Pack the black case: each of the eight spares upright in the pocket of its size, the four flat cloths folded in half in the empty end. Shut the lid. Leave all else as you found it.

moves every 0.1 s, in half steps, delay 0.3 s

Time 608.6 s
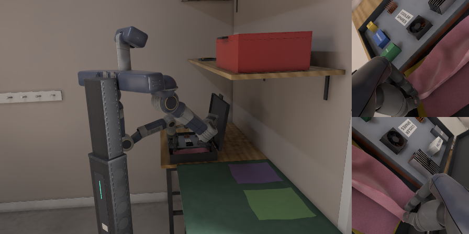C514 R547666683502599486489514598000t512540625i517553626m506544564r490543557l478541552e535607589 L494666681500599486487486402000t515465625i518451625m506455564r490457557l479459552e419633634

hold
hold
R498498493501500499500 L497500494i501508497r500501500
R499500486t503505498i501494498m500500502r500499501l500500501 L498502487t501493498i500503499m500501502r500501502l500500501
R499500483t503496500i499505500m500500506r500500502l501498505 L499500483t500501499i498492501m500501507r500502506l501501505
R499500483t503490500i499512500m500499509r500499505l500499504 L499498483t500506500i497482502m500502508r500501504l500501504
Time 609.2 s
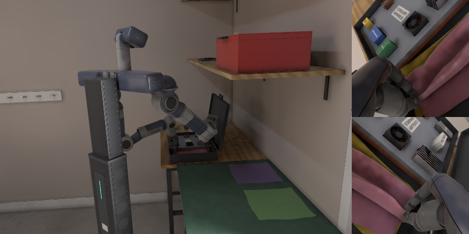C514 R547668682502599484489516598000t512540625i517553626m506544564r490543557l478541552e535607589 L494668680500599484487485402000t515465625i518451625m506455564r490457557l479459552e419633633

R499498483t502489500i498513500r500499504l501498506 L499498486499500499500t500507499i497480501m500501507
R498498485t501491500l500499504 L499500486m500500504r500500502l500502503
R498498485t500496500i499504500r500500502 L499500483t500503500i500496498
R499498483t500499500r500500502 L499498483
R499490486501500501500r500500502 L498488487503500500500r500500502l500500501
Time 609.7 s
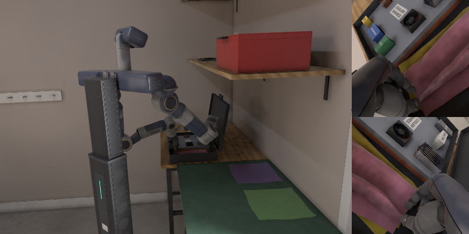C514 R548668678502599485489515598005t515532625i516562626m506543573r490542562l478540556e535609585 L494668676500599484487484402006t515469625i515438628m506457572r490459562l479460556e418634633

R499478489504500501500 L498478490l500499501
R498464490507500501500r500499501 L498464490506500500500
R498454490508500500500r500499501 L500454492510500498500r500501501
R497450494510500501500 L498450496511500497500
R497450497511500502500r500500501 L497450497510500498500
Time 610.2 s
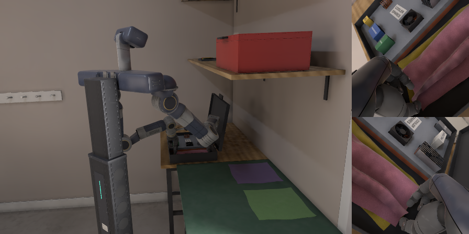C514 R548666675502599486489514598011t515528625i515565626m506543574r490541565l478539559e535611581 L494666673500599485487485402012t515472625i515434626m506457574r490459565l479462559e417634632

R497454497511500502500e509494487 L496454499510500498500
R497460500510500501500 L497460500511500497500
R497468500508500500500 L497470500508500497500
R496478499 L497480500506500497500
R497488500501500501500 L497490500
